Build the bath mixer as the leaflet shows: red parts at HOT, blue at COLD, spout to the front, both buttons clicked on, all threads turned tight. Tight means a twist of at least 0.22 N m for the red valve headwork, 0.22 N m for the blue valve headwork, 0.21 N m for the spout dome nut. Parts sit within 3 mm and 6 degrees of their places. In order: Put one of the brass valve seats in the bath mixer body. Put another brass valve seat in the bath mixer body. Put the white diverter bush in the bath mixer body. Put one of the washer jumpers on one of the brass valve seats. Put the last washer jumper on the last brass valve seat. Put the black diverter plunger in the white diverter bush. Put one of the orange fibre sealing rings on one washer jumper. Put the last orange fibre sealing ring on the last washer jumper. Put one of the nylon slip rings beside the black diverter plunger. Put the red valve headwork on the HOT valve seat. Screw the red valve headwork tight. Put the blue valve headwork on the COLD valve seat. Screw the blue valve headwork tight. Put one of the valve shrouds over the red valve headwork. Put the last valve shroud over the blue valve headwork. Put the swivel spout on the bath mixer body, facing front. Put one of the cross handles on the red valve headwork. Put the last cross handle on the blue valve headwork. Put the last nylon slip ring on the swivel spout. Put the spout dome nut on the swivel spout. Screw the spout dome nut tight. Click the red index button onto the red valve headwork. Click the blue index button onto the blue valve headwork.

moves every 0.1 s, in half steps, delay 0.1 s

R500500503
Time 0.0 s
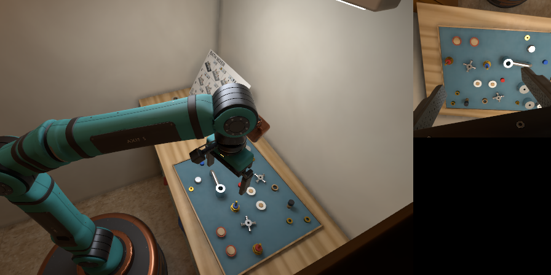C546 R510624337500600500433500574110

R506504503
R516508503500502500500
R533522502500504500500
R548538503500506500488
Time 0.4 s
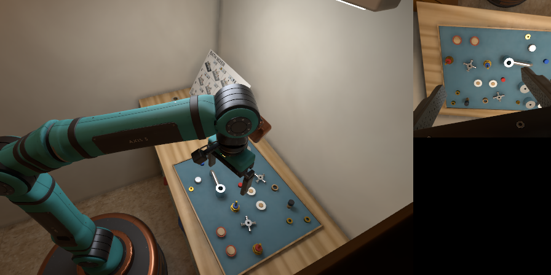C546 R512625337500600500434500575110

R565558504500508500500
R578576504500508500473
R588588504500510500500
R590594504498508499466
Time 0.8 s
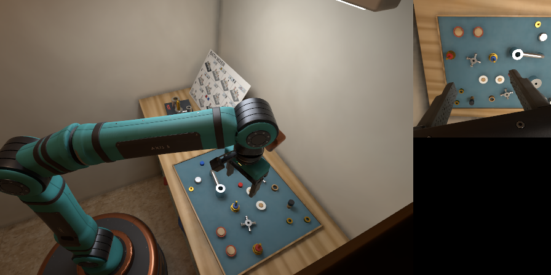C546 R525637338500600500438499578071

R590594503498508499500
R589596503498508499481
R589594505500510500500
R589596503500510500500
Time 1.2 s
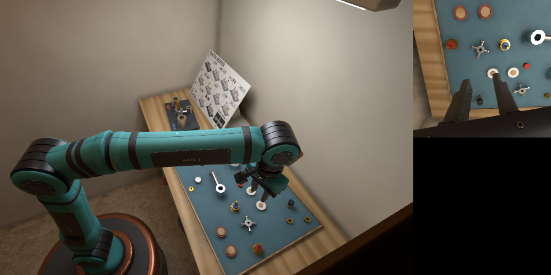C546 R541653338499600500442500581031

R588594504500508500500
R588596502498508499500
R589594504499508497500
R589594503501508498500
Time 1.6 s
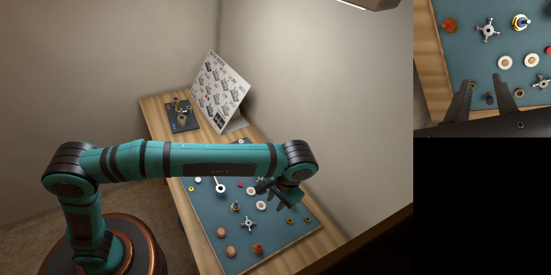C546 R556670338499600500446500584031

R583590503501508498500
R574582501500508500500
R562570502498508499500
R549560503498506499500
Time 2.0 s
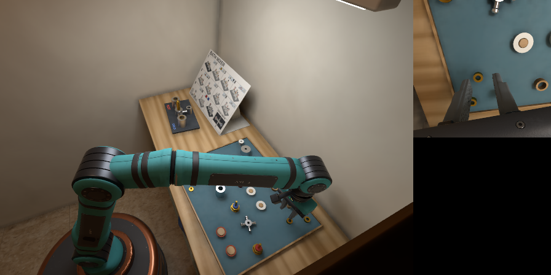C546 R570684338499600500451500587031

R533546503
R520530502501502498500
R509518500
hold
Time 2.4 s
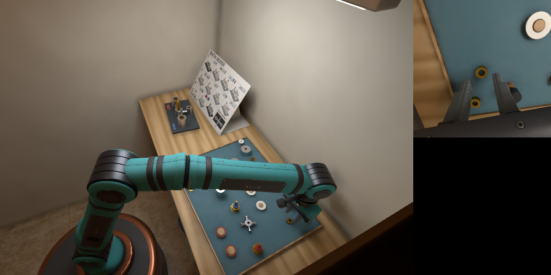C546 R575691339499600500452500588031

R500502500
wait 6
R496500503
hold
hold
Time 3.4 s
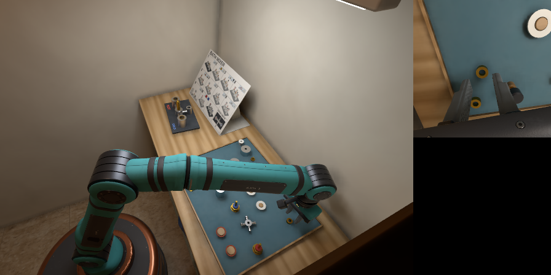C546 R575691339500600500452500588031

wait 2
R500508500
R500518500
R500530500
R500536500
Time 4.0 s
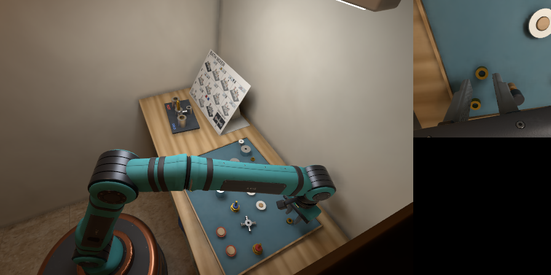C546 R575694339500600500452500588031

R497536501
R497530501
R497522501
R499514502
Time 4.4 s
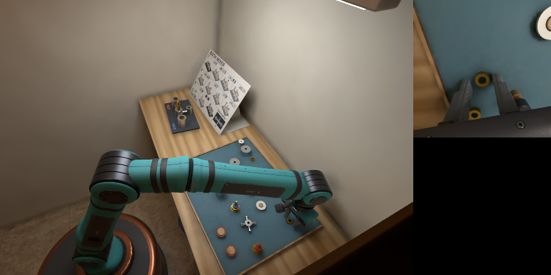C546 R575699339500600500452500588031

hold
hold
R498500499498500499479
hold
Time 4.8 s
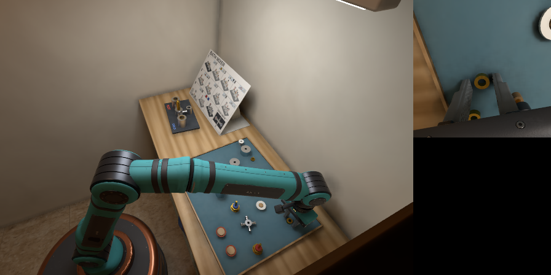C546 R575700339500600500452500588028

hold
hold
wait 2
R494488506
R487478516500502500500
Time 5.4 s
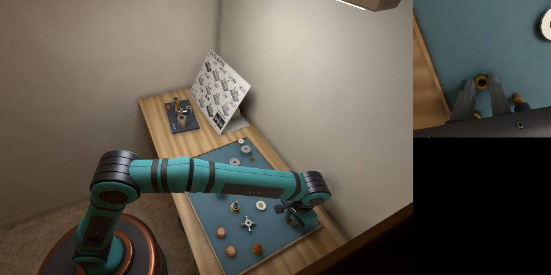C546 R575700338500600499452501588020

R471470537
R453470561500504500500
R434474585
R423478599500504500500
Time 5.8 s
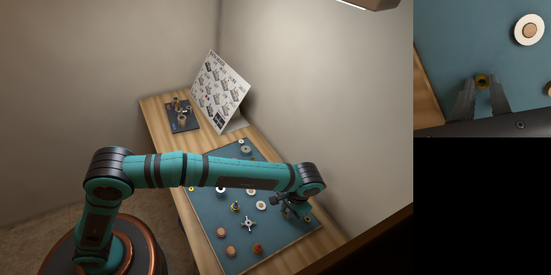C546 R568695347500600499454501589020

R415482607
R414482611502504501500
R413482610
R413482611502504501500
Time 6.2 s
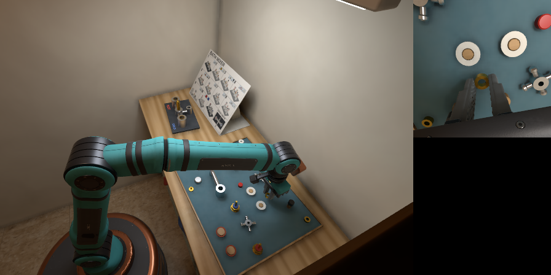C546 R554692366500600499456501590020

R414482611
R414484612500504500500
R414482610500504500500
R414484610502504501500
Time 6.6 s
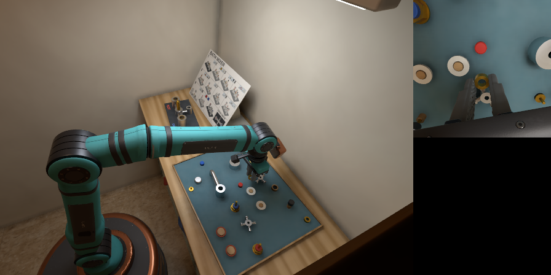C546 R539689385500600499458501591020

R415482610502504501500
R415484613502504501500
R416482613502504501500
R416482614502504501500
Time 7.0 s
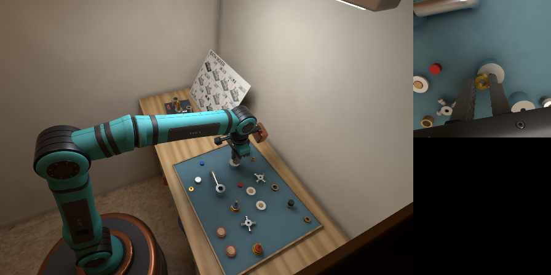C546 R525686404500600499460501591020

R417482614502504501500
R418482615
R418484615500504500500
R421484616
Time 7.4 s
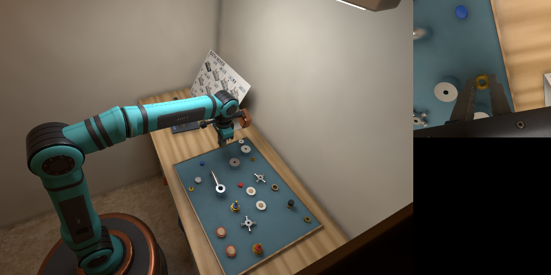C546 R511683424500600499462501592020

R421484617502504501500
R423484615502504501500
R421482615502504501500
R421484617502504501500
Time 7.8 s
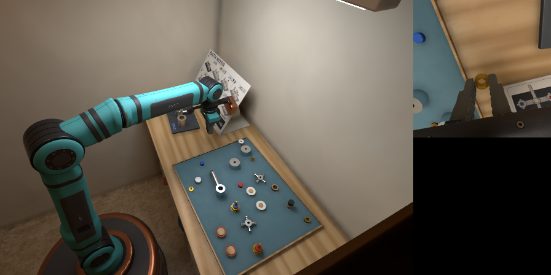C546 R497680443500600499464501593020

R422484618502504501500
R425484619
R423482619500504500500
R424484619
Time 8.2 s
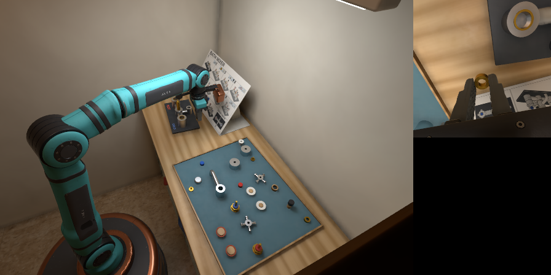C546 R484677463501600500466501594020

R424484619500504500500
R425484620502504501500
R424484619
R423484617502504501500
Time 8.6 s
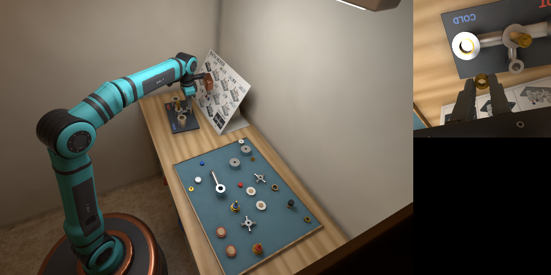C546 R472674484501600500468501595020

R424484618
R425488616499504502500
R432506606499504502500
R441528590
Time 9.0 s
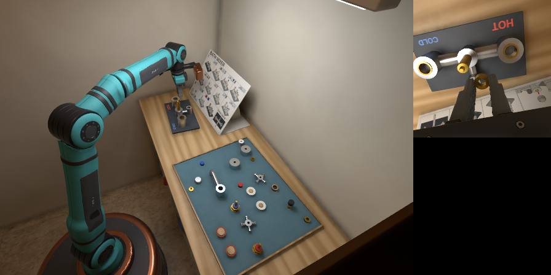C546 R459672504500600499470501595020

R457548562502504501500
R474556536
R487548515
R494534505
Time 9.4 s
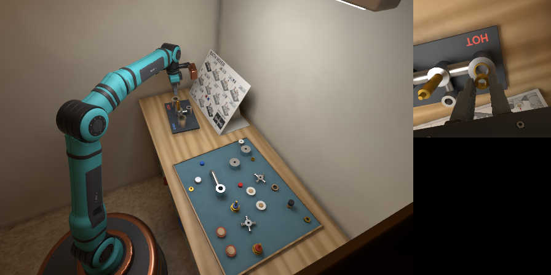C546 R454680512500600500472500596020

R498520499
hold
hold
hold
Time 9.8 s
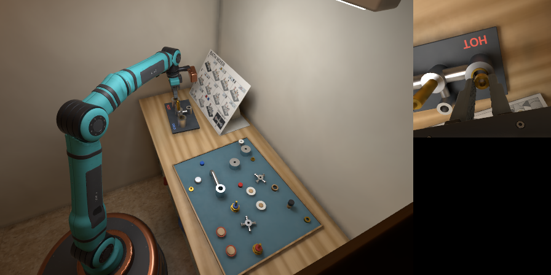C546 R454683512500600500472500596020

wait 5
R499508496
R497514495
R497516495
R497512497
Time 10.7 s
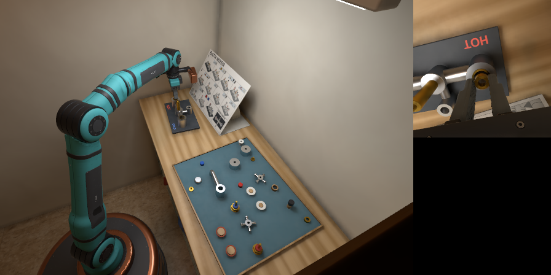C546 R454685512500600500472500596020

hold
hold
R498500499
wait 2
R498504499
R498506499500500500511
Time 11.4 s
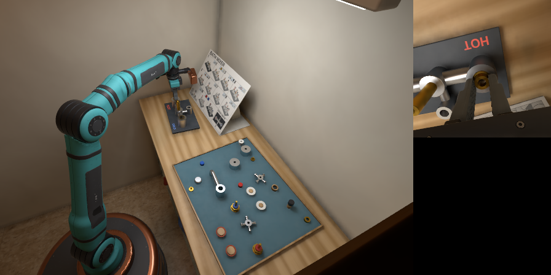C546 R453685512500600500472500596020

hold
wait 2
R499498498
R499486496500494500500
R505472491500486500500
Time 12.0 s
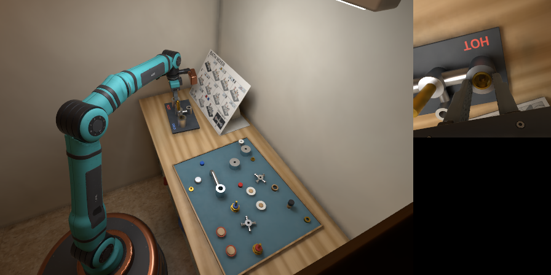C546 R453686512500600500472500596031

R519458472500474500500
R539454452500464500500
R558462424500458500500
R574474406500456500500
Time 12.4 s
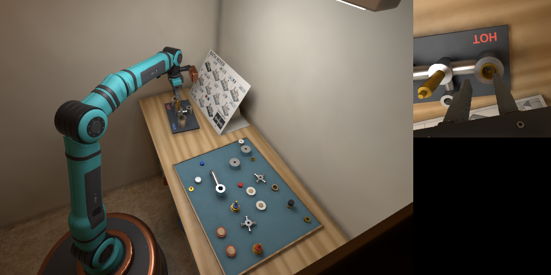C546 R458679506500600500457500590031

R583490392500456500500
R587498389501456498500
R586506389500456500500
R587508390498456499500
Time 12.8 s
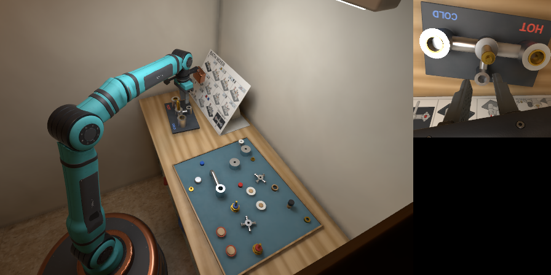C546 R472677488500600500434499575031

R588508391499456499500
R587508391499456499500
R586508391500456500500
R586510390500456500500
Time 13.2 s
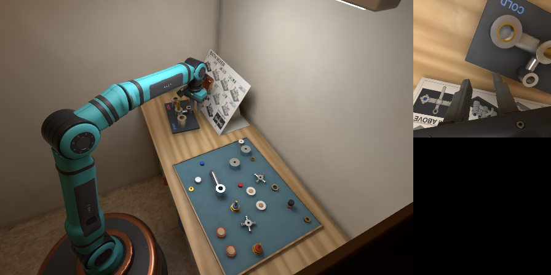C546 R488679469500600500417500555031

R587508390499456498500
R586508389499456498500
R585508392499456498500
R586510392499456498500
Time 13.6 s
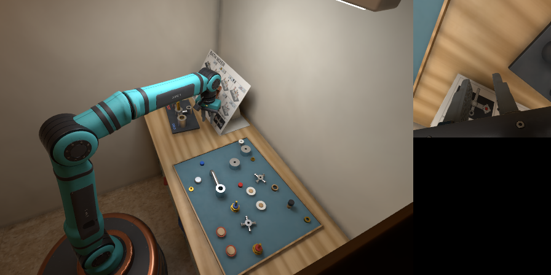C546 R503680450500600500405499531031

R587510391499464498500
R587510391498474500500
R586510391498486500500
R585510391
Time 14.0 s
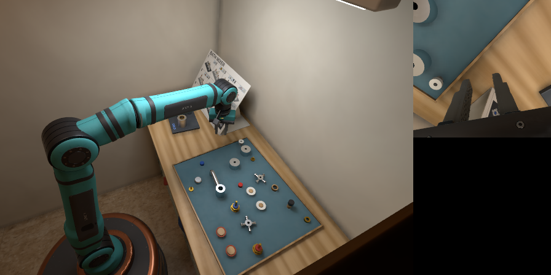C546 R518682431499600501401499511031

R587508391
R588508391
R588508391
R586508391
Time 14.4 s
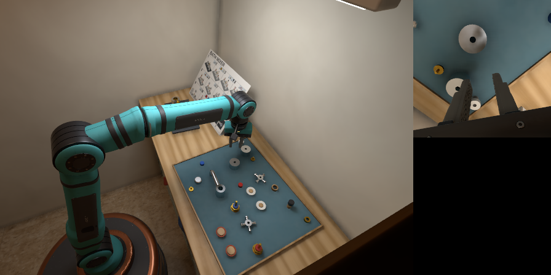C546 R533683412499600500400499510031

R586508391
R586508391
R588510391
R588510391
